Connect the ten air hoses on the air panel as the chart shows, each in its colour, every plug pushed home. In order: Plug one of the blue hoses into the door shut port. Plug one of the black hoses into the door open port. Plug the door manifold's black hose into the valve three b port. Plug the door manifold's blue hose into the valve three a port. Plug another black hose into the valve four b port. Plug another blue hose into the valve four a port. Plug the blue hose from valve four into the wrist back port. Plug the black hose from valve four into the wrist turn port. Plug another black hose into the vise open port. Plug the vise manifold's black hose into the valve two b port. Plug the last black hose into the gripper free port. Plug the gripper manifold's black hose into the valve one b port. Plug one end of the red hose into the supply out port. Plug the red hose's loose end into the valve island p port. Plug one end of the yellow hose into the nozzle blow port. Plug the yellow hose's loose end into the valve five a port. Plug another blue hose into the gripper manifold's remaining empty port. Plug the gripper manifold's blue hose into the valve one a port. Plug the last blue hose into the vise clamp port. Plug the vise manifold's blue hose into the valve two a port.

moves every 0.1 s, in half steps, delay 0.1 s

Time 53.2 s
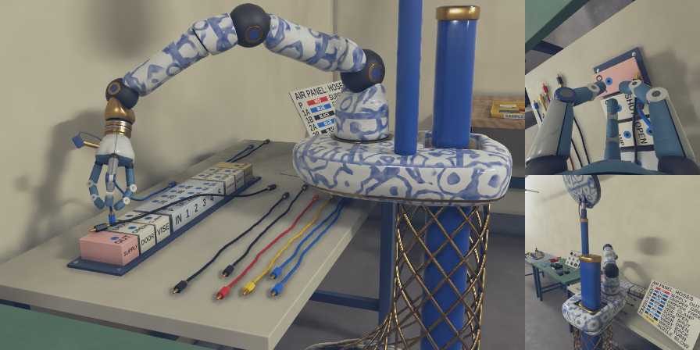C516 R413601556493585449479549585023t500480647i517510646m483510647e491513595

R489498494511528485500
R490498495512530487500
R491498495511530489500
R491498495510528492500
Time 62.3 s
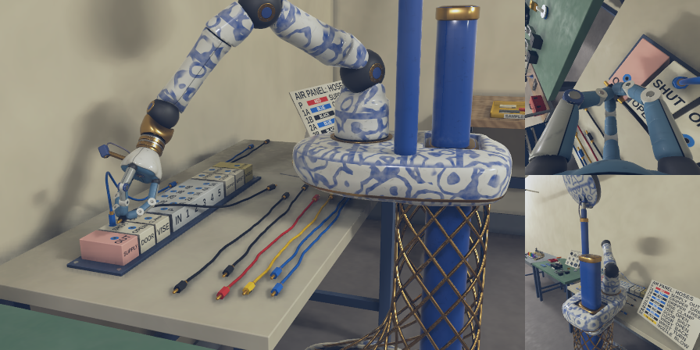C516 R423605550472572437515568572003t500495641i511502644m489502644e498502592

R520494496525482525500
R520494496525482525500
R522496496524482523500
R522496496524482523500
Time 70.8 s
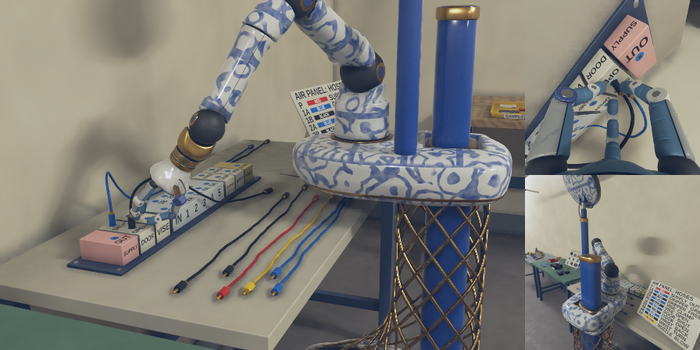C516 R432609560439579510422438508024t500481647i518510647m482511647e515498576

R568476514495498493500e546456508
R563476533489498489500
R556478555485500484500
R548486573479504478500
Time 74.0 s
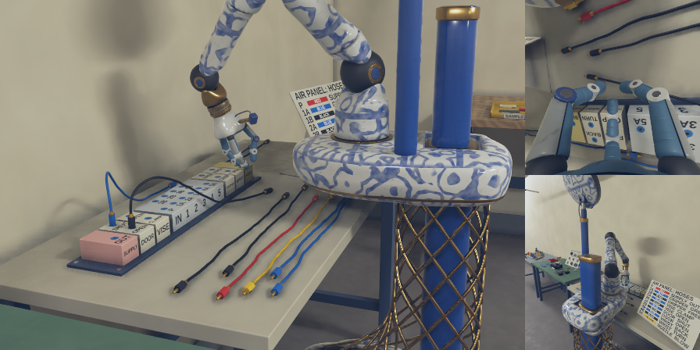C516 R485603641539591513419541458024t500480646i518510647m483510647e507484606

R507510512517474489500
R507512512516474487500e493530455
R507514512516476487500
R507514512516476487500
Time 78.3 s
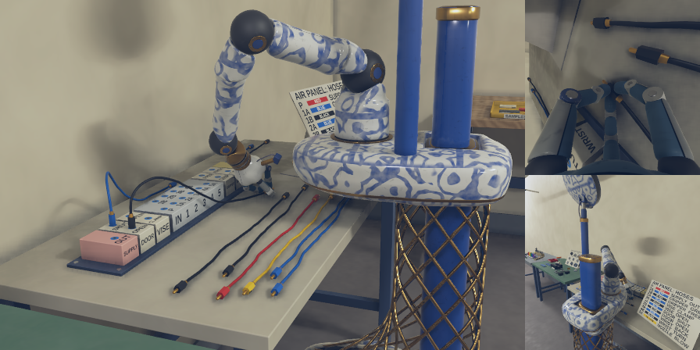C516 R498630661543571556457571444009t500488645i513503644m488502644e493516589

Rt500514491i478493486m523493485
Rt500515491i477492485m524492484
Ri477492484m524491483
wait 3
R500502500
R500498500
R500496500
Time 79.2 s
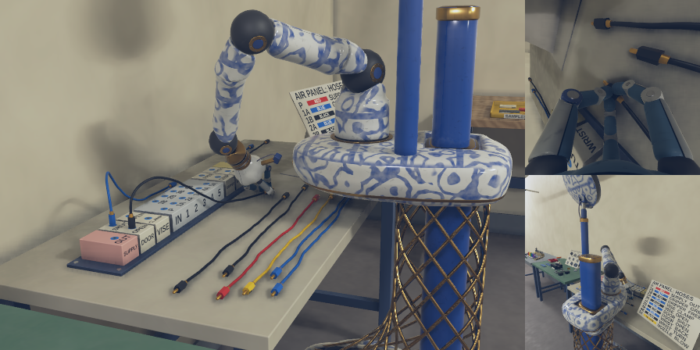C516 R498629661543571557457571444004t500492643i512501643m489501644e493516589

R500492500
R499478498
R499466498501500502500
R498458494502504506500
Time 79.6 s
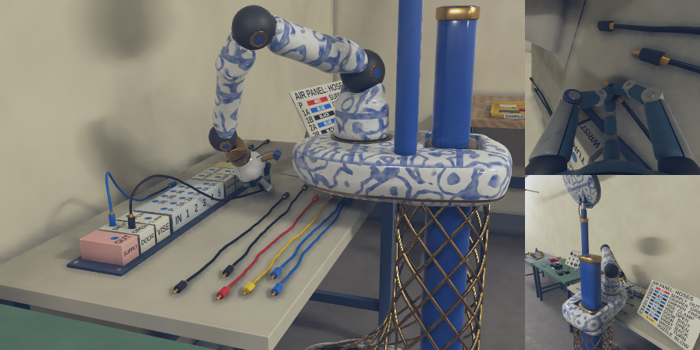C516 R498626661542571556456571444003t500494642i512502644m489502644e494514589

R495458493504506509500
R496474495
hold
hold
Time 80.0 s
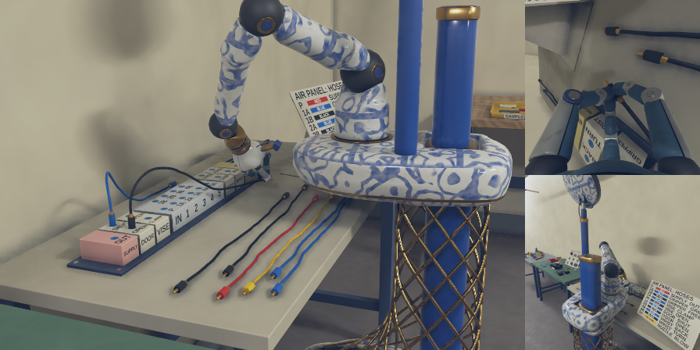C516 R497619660541572556452569446003t500494642i512502644m489502644e498507588

hold
hold
hold
hold
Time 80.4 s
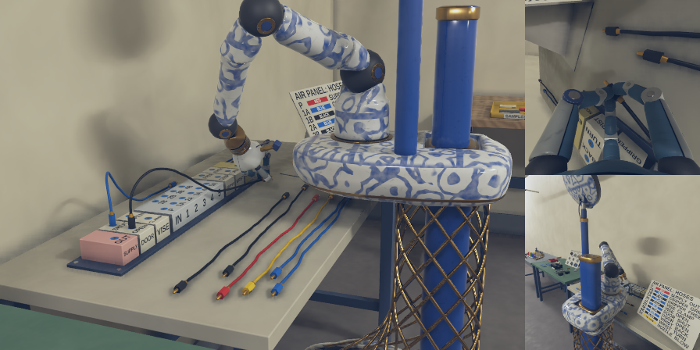C516 R497619660541572557452570447003t500494642i512502644m489502644e498507588

hold
R494484491505506513500
R487468484508512525500
R485464478509516529500
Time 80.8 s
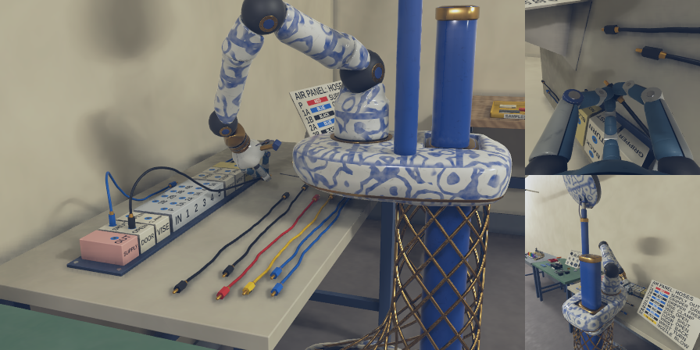C516 R496617659538573557446567450003t500494642i512502644m489502644e500506587

R482468477509516529500e543478468
R482468475510518531500
R484468476509518533500
R484468476508518531500
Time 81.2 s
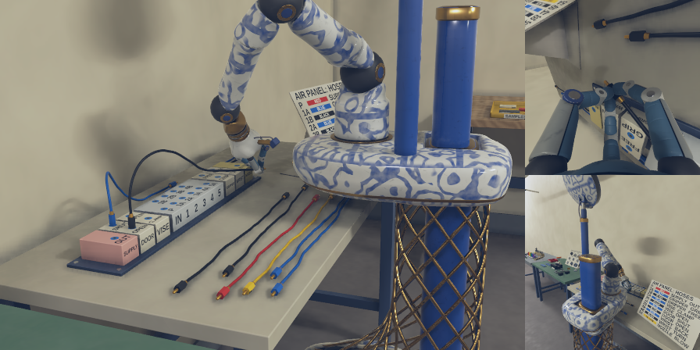C516 R492610653528577558426555462003t500494642i512502644m489502644e509500581

R484468476507518529500
R482470475506518532500
R481476473506518532500
R482484471505518530500
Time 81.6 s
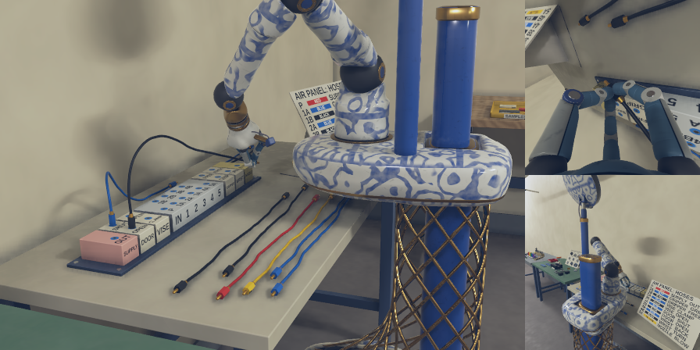C516 R488603648517580558410537476003t500494642i512502644m489502644e519495576

R481490467504518533500
R480494465504518533500
R477498464502518532500
R477500464502518532500
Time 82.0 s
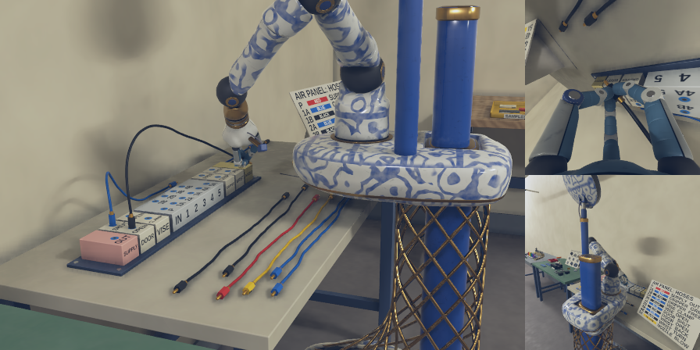C516 R483601641506580559402514490003t500494642i512502644m489502644e528495570

R479500463502518532500
R479500463500518532500
R479500463498518533500
R477500464498520533500e536528471
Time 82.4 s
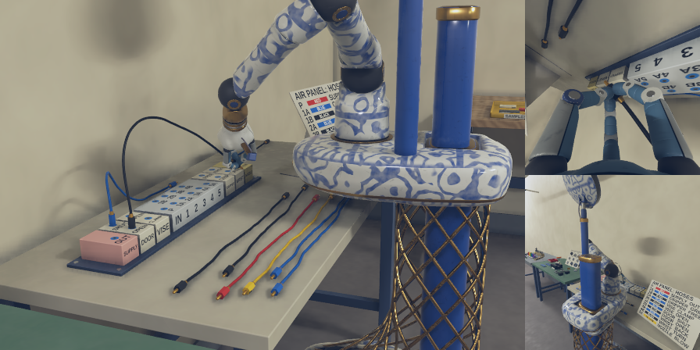C516 R478601632495580559401490505003t500494642i512502644m489502644e535499564

R478500461498518533500e536530471
R478498461495518532500e535528473
R479500463495518532500e534530476
R476500466495518532500
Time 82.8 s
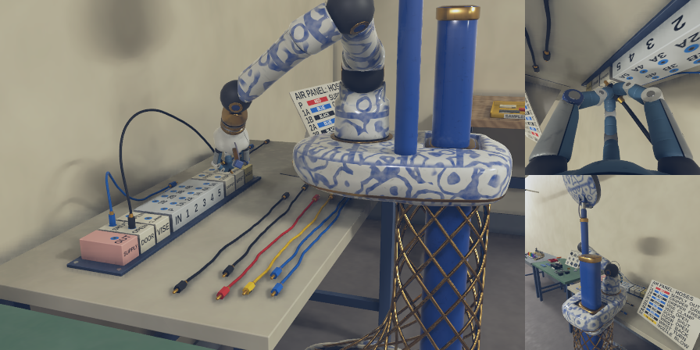C516 R473601624484579559408467519003t500494642i512502644m489502644e543505558

R475500465493518533500
R474500467493516533500
R470502469493516533500
R469502469492518533500
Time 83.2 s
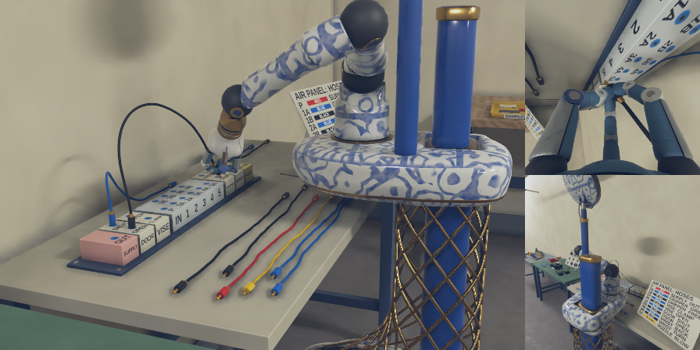C516 R467601617473577558422447533003t500494642i512502644m489502644e549512553

R469502471491518532500
R468502474491516532500
R467502476491514532500
R467504481490512530500
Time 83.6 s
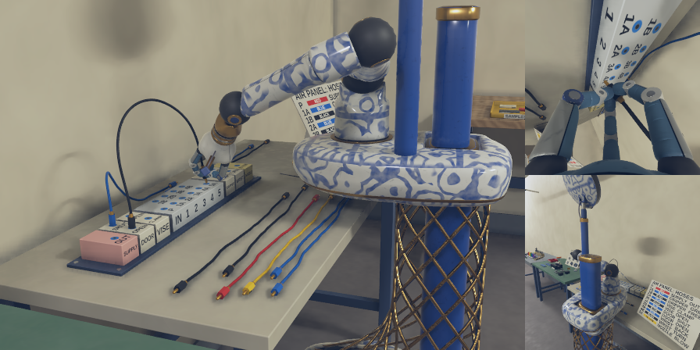C516 R460602610463573558442433546003t500494642i512502644m489502644e552521550

R465504494491512525500
R460506513494508517500
R459510531497504510500
R458512547498502505500
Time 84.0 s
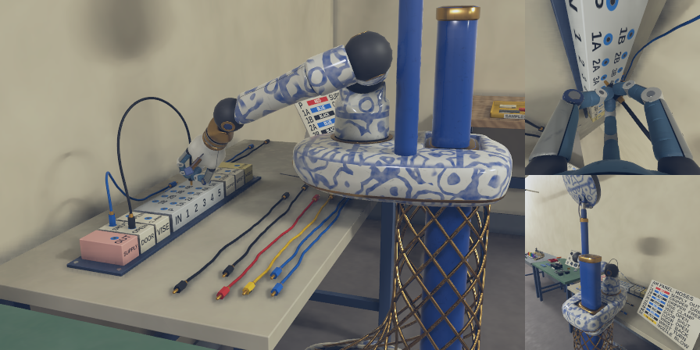C516 R451603611456569557457428554003t500494642i512502644m489502644e550528549

R458512553
R460514552
R466514545
R473510534
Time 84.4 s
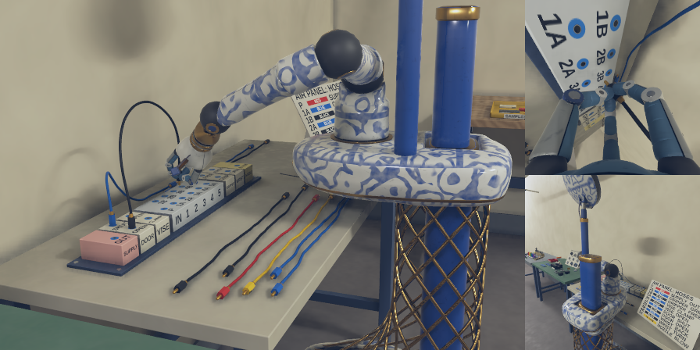C516 R442606622456569557458428555003t500494642i512502644m489502644e536527552

R482506524e470500512
R491502514
R496500506
hold
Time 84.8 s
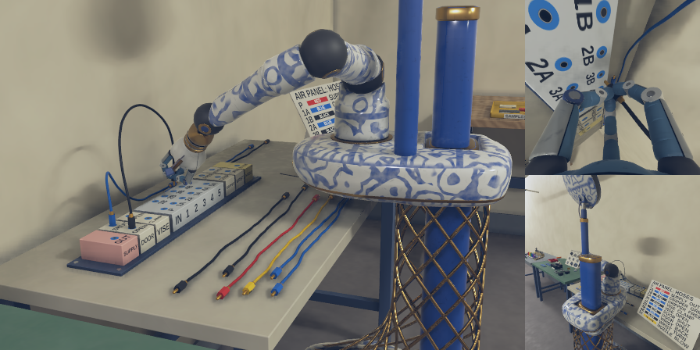C516 R439607626456569557458428555003t500494642i512502644m489502644e529526554

hold
hold
hold
hold
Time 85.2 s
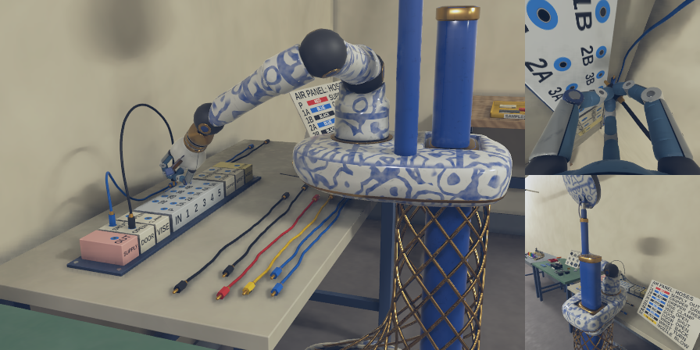C516 R439607626455569557458428555003t500494642i512502644m489502644e529526555

hold
hold
R498506501499500498500
R498510501499500496500
R497512503499500496500
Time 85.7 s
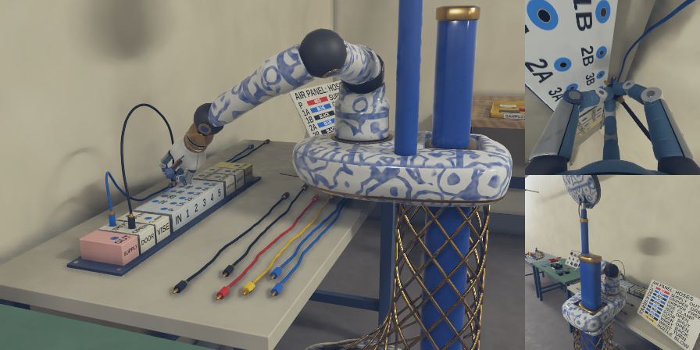C516 R438608626456569557458428555003t500494642i512502644m489502644e529526555

R497512503497500497500
R498512501
R500508500
R500506500
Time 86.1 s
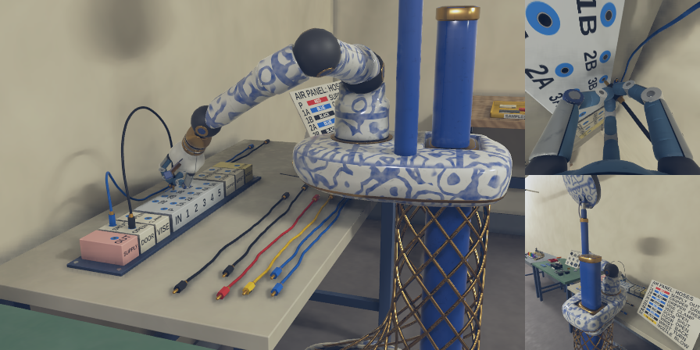C516 R438610627457571556456430556003t500494642i512502644m489502644e526526556

R501506502
R500508500
R500508500
hold
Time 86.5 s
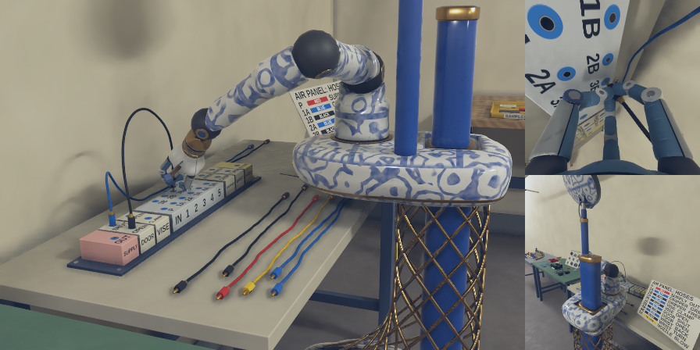C516 R438612627457571556456430556003t500494642i511502644m489502644e526527556

hold
hold
R500504500499500498500t500515489i472488478m529488477
R500508500497500497500t500516489i471488477m530487476
R500512500496500495500m530487475
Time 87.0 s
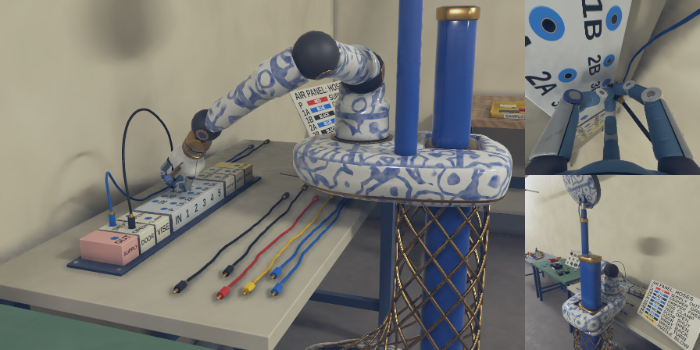C516 R438613627457571556456430556003t500495641i511502644m489502644e525527556

R500512500494500496500
R502512499494500496500i471486476
R500514500493500494500
R500514500493500494500
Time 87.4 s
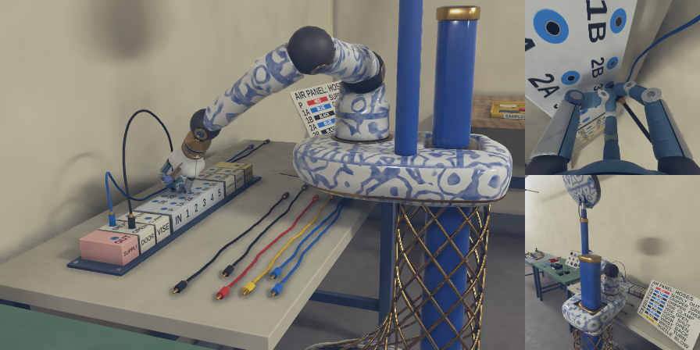C516 R438614627459574553455433558001t500498640i511504644m489503645e523524558

R500516500493500494500
R502516499
R502516499497500497500
R502514499
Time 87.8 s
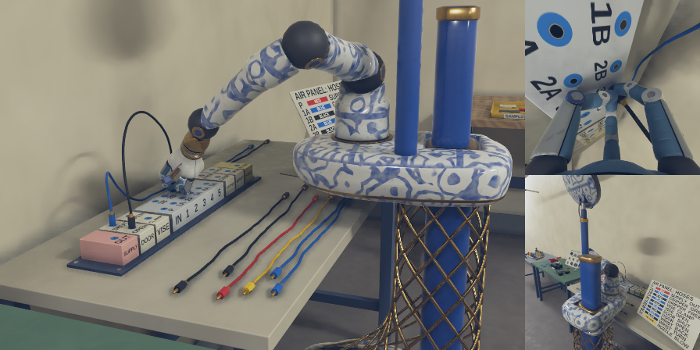C516 R438616626461577551453436560000t500500638i511504644m489504645e520522560

hold
hold
R500506500t500508494
R500498500t500502499i478489484m523489483
R502490499t500490505i493498495m507498495
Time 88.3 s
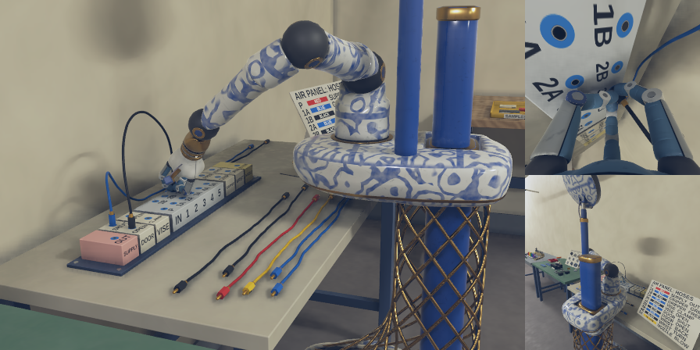C516 R438616626461577551453436561001t500501638i511505645m489504645e520522560

R505480496t500481508i504505501m495505501
R511472489t500481508i506507502m493508502
R514470482497500499500t500488505i506508503m493508503
R518472476496500495500i504503502m496503502
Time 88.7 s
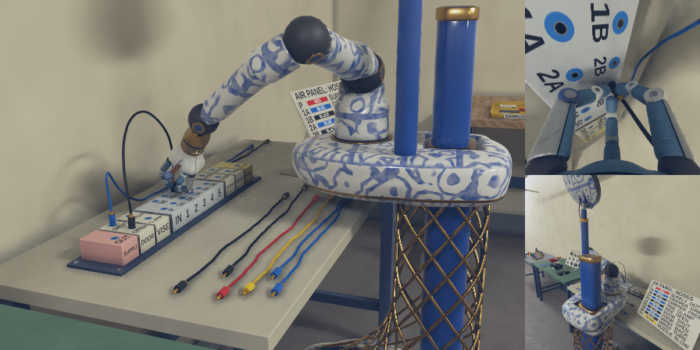C516 R439613625461578550452437561015t500484645i514507645m486507645e522519560

R521472472491500493500t500499500
R521468472485500489500i500499500
R518468476481502484500
R516472481480502482500
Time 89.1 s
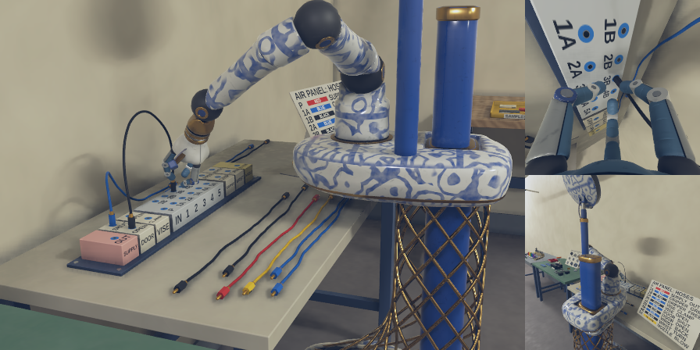C516 R444606619465583544449444565025t500480647i518510647m482510647e527510561

R513478484483500485500
R507488491490500491500
hold
R500500500
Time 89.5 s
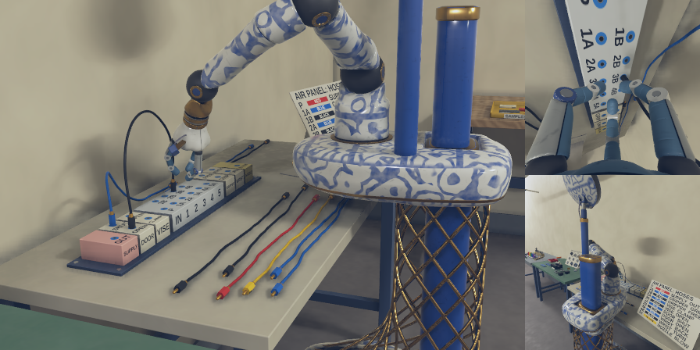C516 R447602615474590534444457571024t500480647i518510647m482510647e526501567

hold
hold
Re491476521
Re483454543
R500500500e480452553
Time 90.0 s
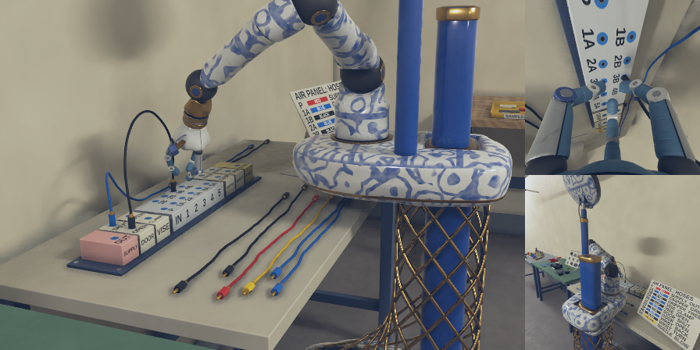C516 R447602615475590534444457571024t500480647i518510647m482510647e525499569

Re482458552
R501500497e481462550
Re480468549
Re480472549
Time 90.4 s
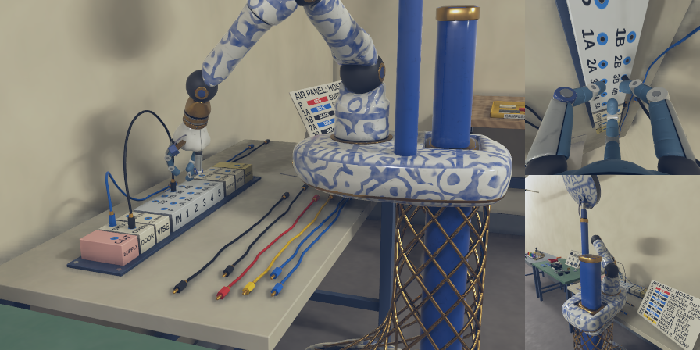C516 R447602615474590534444457571024t500480647i518510647m482510647e521490580

Re482476548
R500500500e480478549
R500500500497500499500e479480551
Re482484548
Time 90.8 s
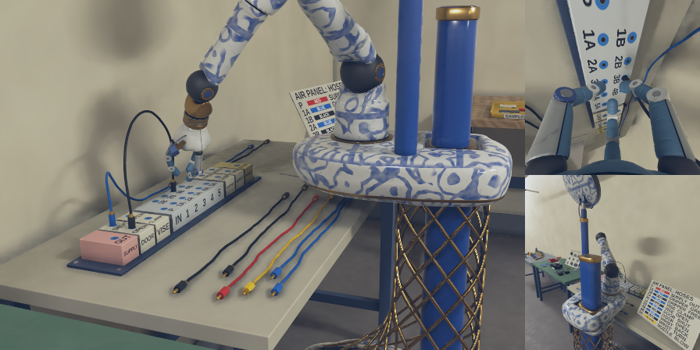C516 R447602615474590535444457571024t500480647i518510647m482510647e517485590

Re488490535
hold
hold
hold
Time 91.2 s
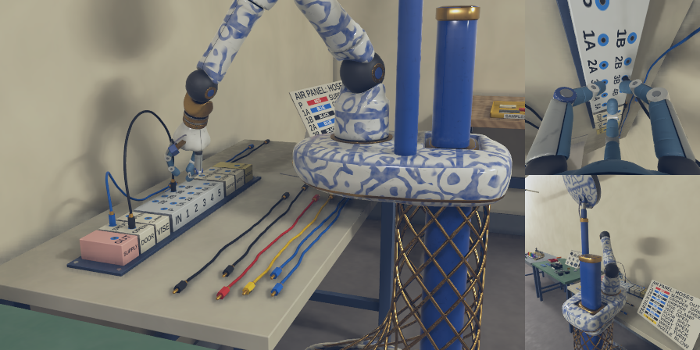C516 R447602615474591534444458571024t500480647i518510647m482510647e514482597

R503498512504490494500
R503498525510482487500
R502498533512476482500
R504498537512474480500
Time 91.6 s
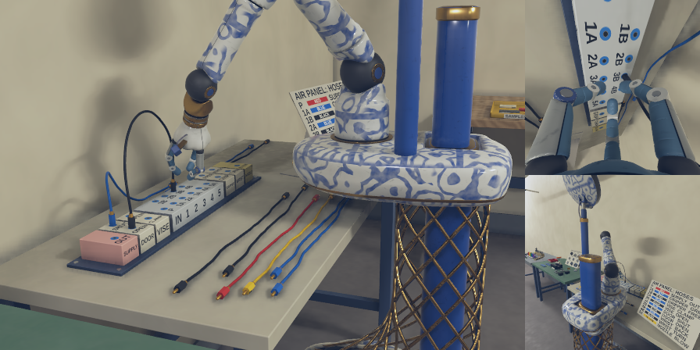C516 R447601618476590535438458566024t500480647i518510647m482510647e514482598

R505498541511474479500
R505498541512472476500
R503498540512472476500
R505498539510472477500
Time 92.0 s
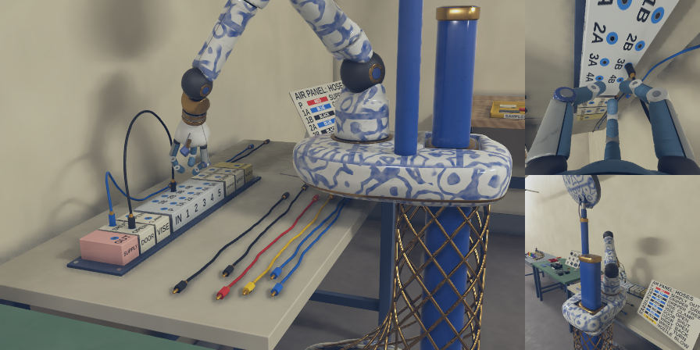C516 R448601627483590539420464548024t500480647i518510647m482510647e510482604

R505498541510472477500
R505498539510474477500
R503498540510472477500
R503498542508472477500
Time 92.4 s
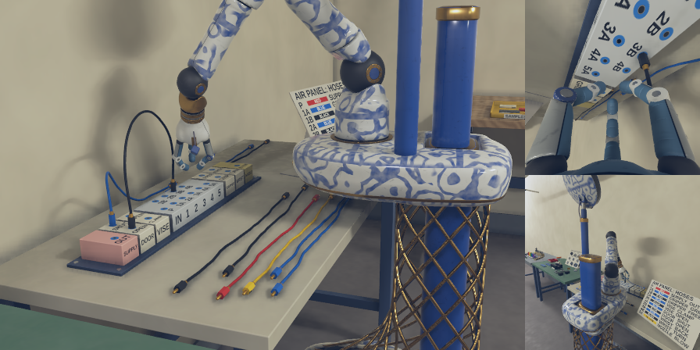C516 R449601635490589544407477527024t500480647i518510647m482510647e507482610

R505498541508474476500
R503500540508474476500
R499500537507472474500
R494500535507474474500
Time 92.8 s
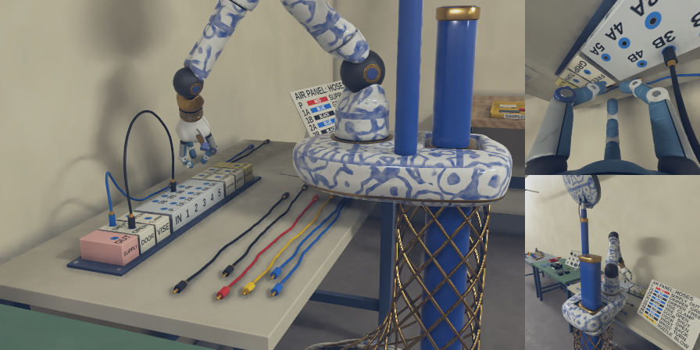C516 R450601644497588548400494505024t500480647i518510647m482510647e504483615

R484504530507474474500
R475508525505474474500
R470510522505474474500
R468510521505474474500
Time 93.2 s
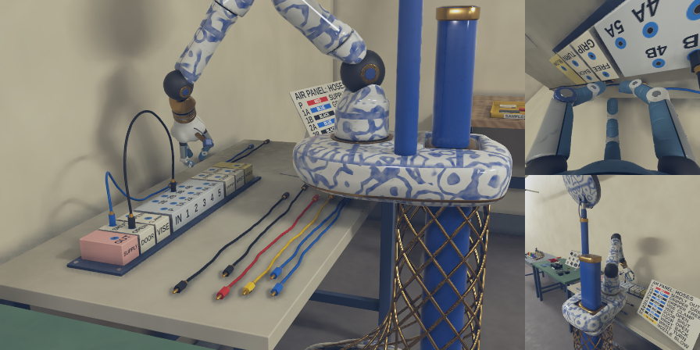C516 R447601651505585552402514485024t500480647i518510647m482510647e499488619

R464510518502474473500
R465510520502474473500
R465510520502474473500
R465510520502474473500
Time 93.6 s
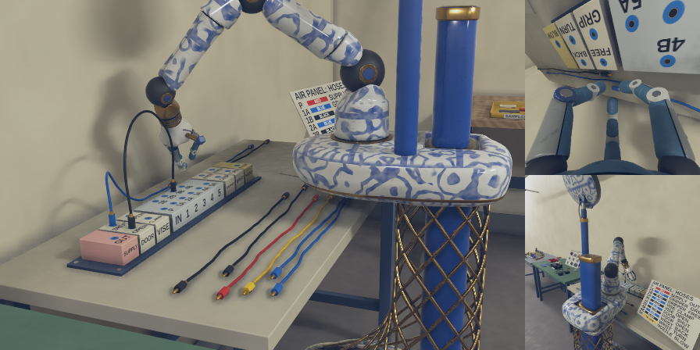C516 R441603655511583555410532470024t500480647i518510647m482510647e492496623

R465510520502476473500
R465510520502476473500
R465510520500476472500
R464510518500476472500
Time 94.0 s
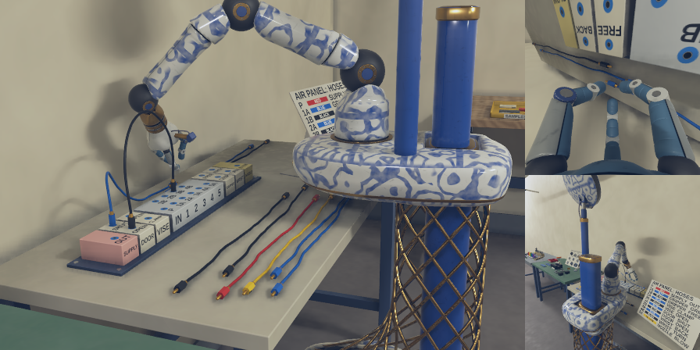C516 R433605660518578559429552453024t500480647i518510647m482510647e485507626

R465510520500476472500
R465512520500476472500
R467514519498478473500
R471518518499480475500
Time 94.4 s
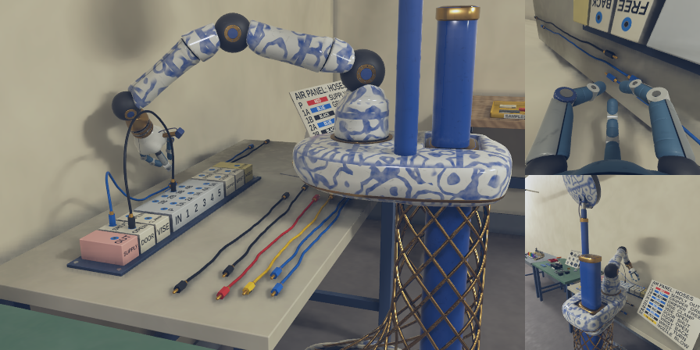C516 R425607665525574562451565442024t500480647i518510647m482510647e480520628

R479526519499484481500
R487534516499488487500
R494538513500494494500
R499534509
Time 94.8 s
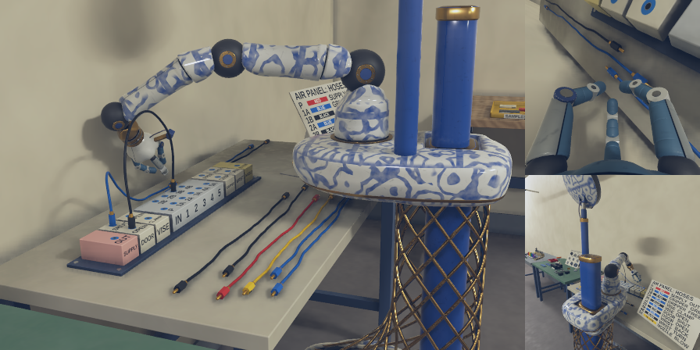C516 R420613669529571564469570436024t500480647i518510647m482510647e477535630

R502522506
hold
hold
hold
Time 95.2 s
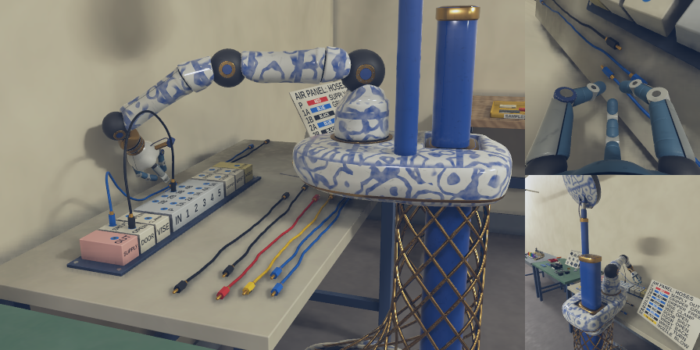C516 R421618670529571564470571436024t500480647i518510647m482510647e476540630

R508506520
R516514541498498501500
R520516550
R518514547498500501500
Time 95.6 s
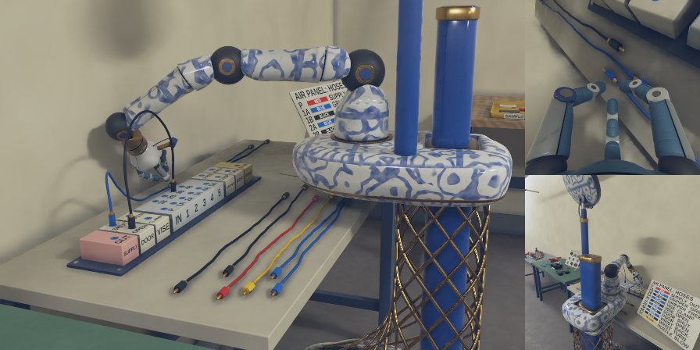C516 R422620674528571564470570435024t500480647i518510647m482510647e476537633

R515518537498500501500
R511522532
R500518522498496501500
R491514514500494500500
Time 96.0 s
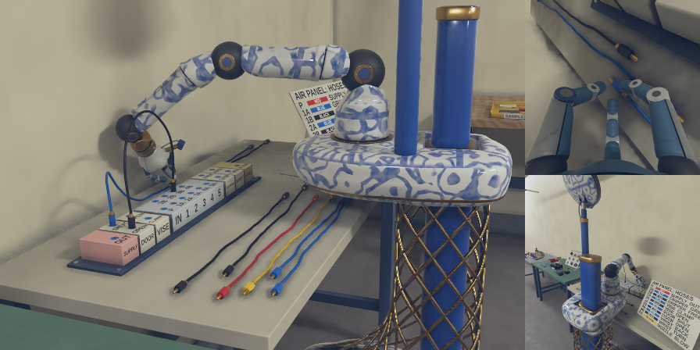C516 R425623683528572564470570435024t500480647i518510647m482510647e477536637

R490512508500494500500
R493512503500496500500
R498516501
R501518497500498500500
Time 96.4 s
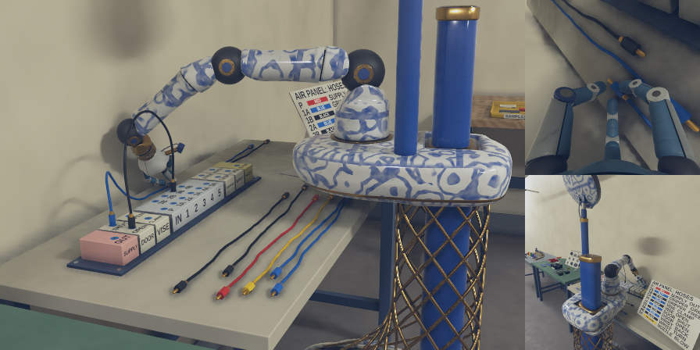C516 R423627685526572564473569433024t500480647i518510647m482510647e477539638

R502512499m500501500
hold
Ri500505501m501505501
hold
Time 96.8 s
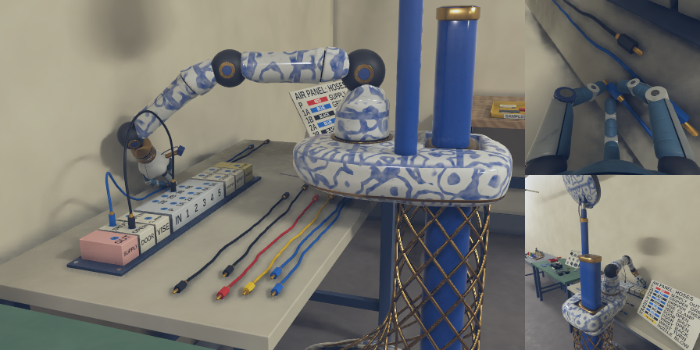C516 R423628685525572565473569433022t500480647i517506646m483506646e477541638

Ri500506501m500506501
Rt500503500i498504501m503504501
Rt500505500i496502501m505502501
R501508502t500505500i496501501m504501501
Rt500505500i496501501m504501501
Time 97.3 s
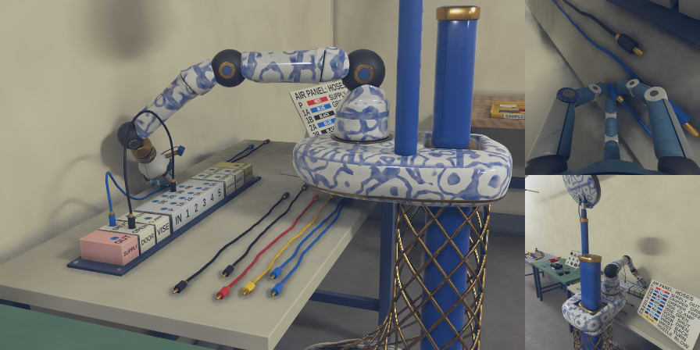C516 R423628685525572565473569433018t500483647i516506646m485506646e477541638

Rt500502499i497502499m503501499
Rt500509495i487497494m513496494
Rt500517490i477491486m523491486
Rt500521487i472488481m528488480
Rt500518490i474489483m526489482
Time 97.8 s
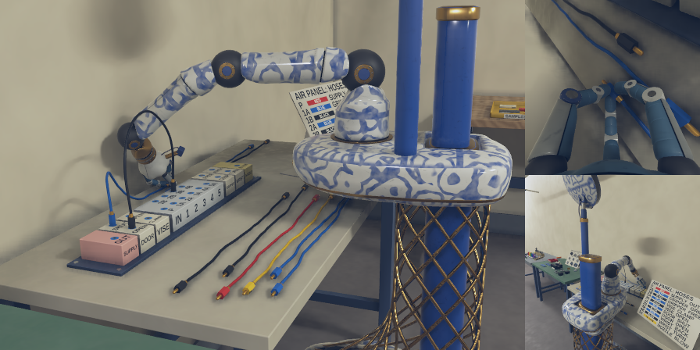C516 R423629685525572565473569433009t500489645i513503645m488503645e477541638

Rt500514492i477493485m523492485
Rt500514491i476492484m524491483
Rt500515491i476491483
Ri475491483m525491482
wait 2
R502504499
R502502499
R502500499
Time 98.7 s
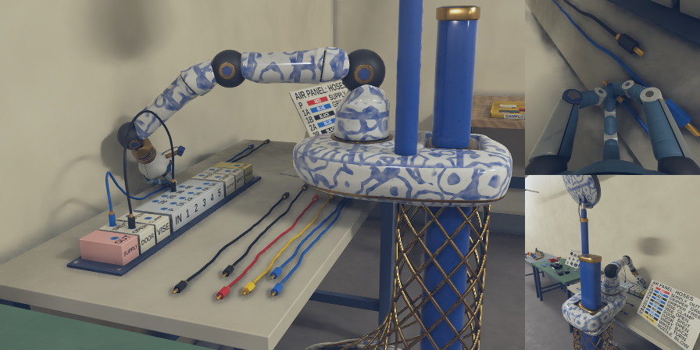C516 R423628685525572565473570433003t500493643i511501644m489501644e477541638

R500494500
R499478498
R499460496501500502500
R499444487500502506500
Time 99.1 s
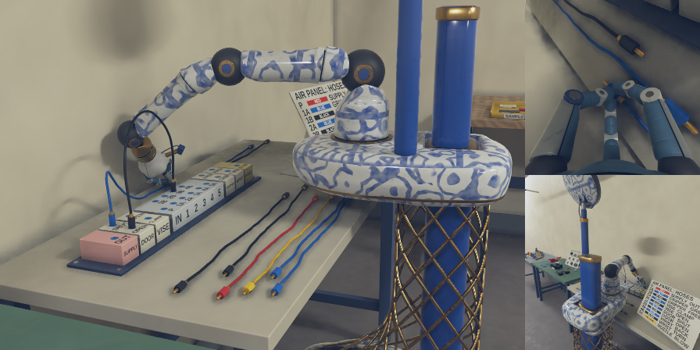C516 R423626685525572565473569433002t500496641i512502645m489502645e477538638

R497440482500504506500t500509495i476491483m524490483
R499460487501504504500
Rt500507496i477492484m522490484
R499498498i478492485m522491485
